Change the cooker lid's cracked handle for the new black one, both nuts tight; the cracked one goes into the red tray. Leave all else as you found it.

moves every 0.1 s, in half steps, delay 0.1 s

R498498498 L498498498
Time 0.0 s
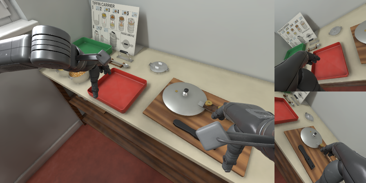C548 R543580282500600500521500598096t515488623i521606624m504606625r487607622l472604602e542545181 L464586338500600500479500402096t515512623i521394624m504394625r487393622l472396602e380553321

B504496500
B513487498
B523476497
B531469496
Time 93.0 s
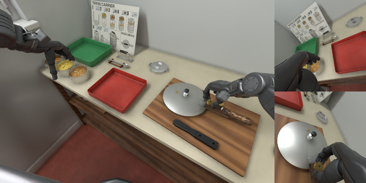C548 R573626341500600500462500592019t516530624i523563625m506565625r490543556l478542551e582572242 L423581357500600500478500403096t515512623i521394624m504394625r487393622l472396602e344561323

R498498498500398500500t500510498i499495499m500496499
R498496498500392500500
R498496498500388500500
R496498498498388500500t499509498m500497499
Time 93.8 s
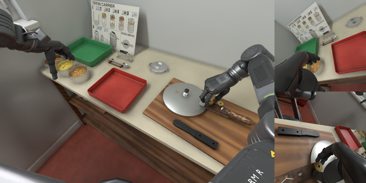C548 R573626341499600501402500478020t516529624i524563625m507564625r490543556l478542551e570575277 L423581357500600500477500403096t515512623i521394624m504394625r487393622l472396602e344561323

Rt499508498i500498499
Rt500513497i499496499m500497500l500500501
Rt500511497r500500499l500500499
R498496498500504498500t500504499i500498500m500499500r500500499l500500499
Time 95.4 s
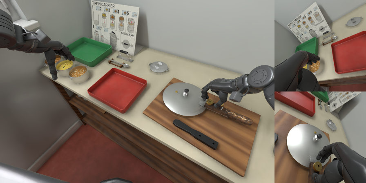C548 R572624341500600499454501589035t515522624i524571625m507571625r490542563l479539558e582574245 L423581357500600500477500403096t515512623i521394624m504394625r487393622l472396602e345562323

R498498498502586500500r500499501e501490472
R498496498502586500500r500499501
R498496498502590500500
R498498500500592500500r500499501
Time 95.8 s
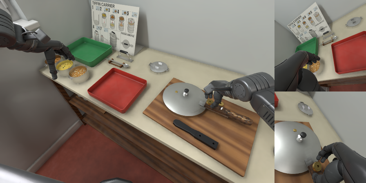C548 R572624340500600500512500599035t515521624i524571625m507572625r490541565l478539560e583573239 L423581357500600500477500403096t515512623i521394624m504394625r487393622l472396602e344561323

R498496502500596500500
R498496500500602500500
R498498500500610498500
R498498498498612498500
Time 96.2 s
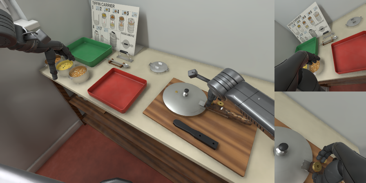C548 R572624341499600501572500569035t515521624i524571625m507572625r490540566l478539560e582571246 L423581357500600500477500403096t515512623i521394624m504394625r487393622l472396602e344562323

R498498498498614500500e466480604
R500498498498614500500
R500496498498614498500e455488597
R498498498498614500500e449484594
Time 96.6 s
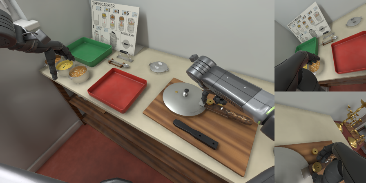C548 R573624341500600501600500498035t515521624i524571625m507572625r490540566l478539560e576568265 L423581357500600500477500403096t515512623i521394624m504394625r487393622l472396602e345562323

R496498496496612500500e442466584
R498500496498612500500e440466578
R500500498500612500500e446488568
R500504498500614500500e452508559
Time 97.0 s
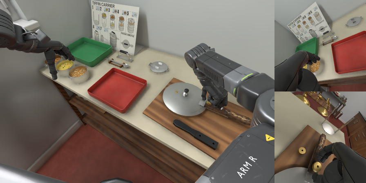C548 R572625341500600500569500428035t515521624i524571625m507572625r490540566l478539560e566563281 L423581357500600500477500403096t515512623i521394624m504394625r487393622l472396602e344561323

R498504498498598500500e459516548
R498500498500560500500
R500498498
hold
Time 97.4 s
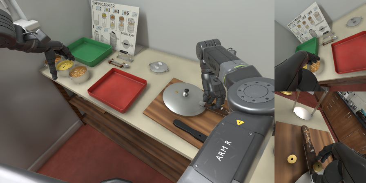C548 R572625341500600500520500402035t515521624i524571625m507572625r490540566l478539560e558564290 L423581357500600500477500403096t515512623i521394624m504394625r487393622l472396602e344561323

hold
R500498498500496500500t500501500m500499500
R500498500500492500500t500505500i500496500m500495500
R500498500500490500500
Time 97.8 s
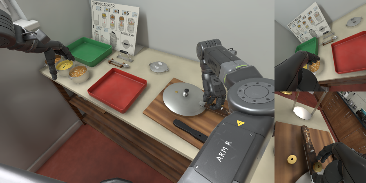C548 R572626341500600500521500402035t515522624i524571625m507572625r490540566l478539560e558564290 L423581357500600500477500403096t515512623i521394624m504394625r487393622l472396602e344561323

R500498500500490500500t500505500i500496500m500495500
R500498498500490500500t500504500i500496500m500496500
R500498498500490500500t499500500i500501500m499500500
R500498498500490500500t500505499i499498500m500497499r500500499l501500499
